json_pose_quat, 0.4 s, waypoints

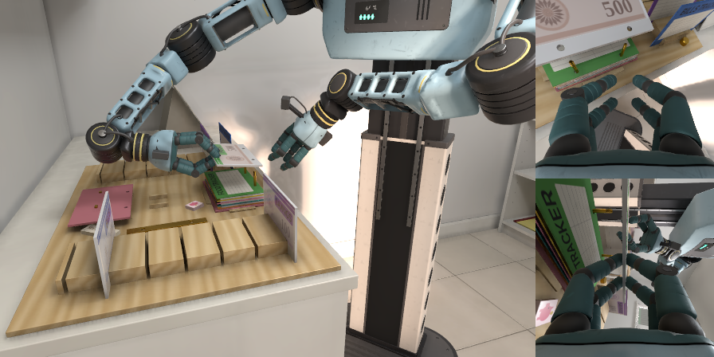R 304 -311 910, -66 73 -18, -14 11 98, 0, tips 19 -6 130, 19 7 130, -19 6 130, -19 -7 130. L 174 -219 887, 6 -70 -71, -91 -34 25, 19, tips 19 18 131, 19 -18 131, -19 -18 131, -19 18 131. Base. Camera 894 213 1140, -79 -51 -34, -54 84 -2
{"right": {"position": [0.304, -0.311, 0.910], "rotation": [0.220, 0.285, -0.714, -0.601], "gripper": 0.000, "thumb": [0.019, -0.006, 0.130], "index": [0.019, 0.007, 0.130], "middle": [-0.019, 0.006, 0.130], "ring": [-0.019, -0.007, 0.130]}, "left": {"position": [0.174, -0.219, 0.887], "rotation": [0.302, 0.786, -0.489, 0.227], "gripper": 0.019, "thumb": [0.019, 0.018, 0.131], "index": [0.019, -0.018, 0.131], "middle": [-0.019, -0.018, 0.131], "ring": [-0.019, 0.018, 0.131]}, "base": [0.000, 0.000, 0.000]}

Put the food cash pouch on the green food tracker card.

{"right": {"position": [0.302, -0.311, 0.900], "rotation": [0.223, 0.284, -0.711, -0.604], "gripper": 0.001, "thumb": [0.019, 0.028, 0.104], "index": [0.019, -0.039, 0.083], "middle": [-0.019, -0.038, 0.083], "ring": [-0.019, 0.037, 0.084]}, "left": {"position": [0.174, -0.219, 0.886], "gripper": 0.020, "index": [0.019, -0.018, 0.130], "middle": [-0.019, -0.018, 0.130], "ring": [-0.019, 0.018, 0.130]}}
